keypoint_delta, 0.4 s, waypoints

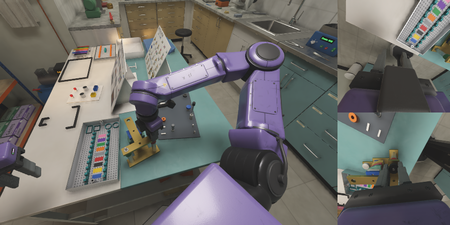R -67 460 284, 0 100 0, 66 0 -75, 25. L -402 399 111, 0 100 0, 86 0 51, 42. Base. Head -40 49. Camera 600, 0 75 66, 100 0 0

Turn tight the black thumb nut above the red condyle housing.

R500500500509500495490500506 L500500500 B500500500 E500500
